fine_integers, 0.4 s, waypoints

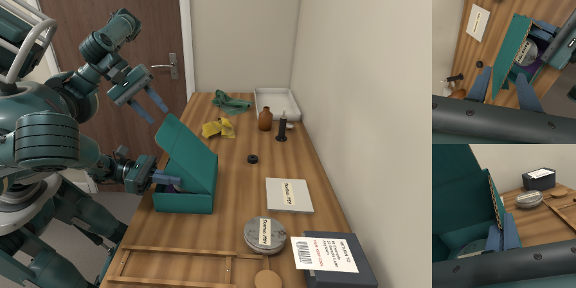R 478 -85 107, 99 -6 -10, -6 -100 -5, 2. L 418 6 254, 60 -1 -80, -79 -16 -59, 40. Base. Camera 635 -630 539, -8 86 -50, 100 8 -2
47759,-8455,10746,23192,-1272,21083,235,41770,581,25398,-20228,17168,-6759,4034,0,0,0

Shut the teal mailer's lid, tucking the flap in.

47773,-8447,10651,23241,-1278,21000,358,46461,346,22430,-18809,18711,-5907,4034,-14,1,-1
